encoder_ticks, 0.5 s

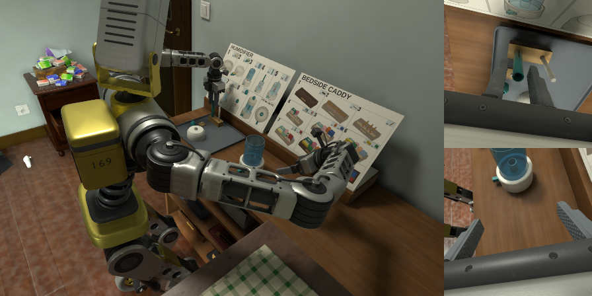R joints 85 46 -95 73 -44 71 95, 507 -165 147, -12 72 -69, 99 16 0, 110. L joints 84 57 -89 74 88 -85 25, 507 398 106, 0 0 -100, 14 -99 0, 30. Torso joints 386. Base. Camera -99 -660 759, 43 67 -60, 87 -50 6
3010,2575,972,2877,1548,2858,3131,110,3003,2701,1031,2893,3050,1085,2331,30,386,0,0,2048

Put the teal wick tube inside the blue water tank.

3010,2575,972,2876,1548,2858,3131,110,3002,2700,1031,2893,3049,1086,2332,10,386,0,0,2048
